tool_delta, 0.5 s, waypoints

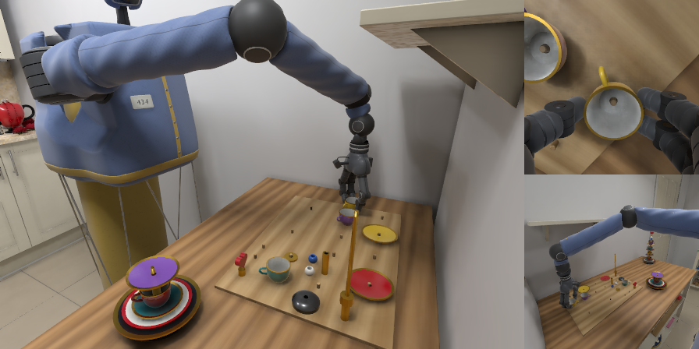R 309 427 883, 0 100 0, -17 0 99, 47, tips 0 -36 177, 15 34 178, -15 34 178. Base. Camera 475, 0 35 94, 100 1 0

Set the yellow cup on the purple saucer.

R501500486500500500485t500510498i500493499m500492499 B500500500
